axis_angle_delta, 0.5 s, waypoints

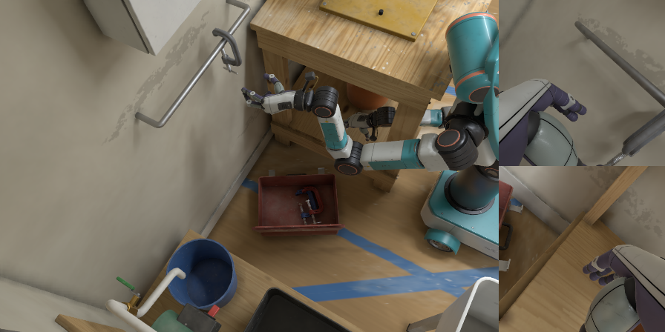R 520 -1 294, 0 0 -100, 100 0 0, 93, tips 15 -10 122, 21 103 119, 4 105 123, -13 105 119, -28 101 98. L 753 325 914, 93 -34 -12, -34 -94 0, 68, tips 15 -6 122, 24 -89 123, 6 -89 123, -9 -31 78, -18 -32 70. Camera 235 950 2009, 32 -31 -89, -85 -52 -12

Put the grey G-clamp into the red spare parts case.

right position: 0.0 0.0 0.0
left position: 0.6 0.1 1.7; rotation: -0.53 -0.74 0.41 2.4; gripper: 6.8; thumb: 0.0 0.0 0.0; index: 0.0 0.1 0.0; middle: 0.0 0.0 0.0; ring: 0.1 0.0 -0.1; little: 0.1 0.0 0.0
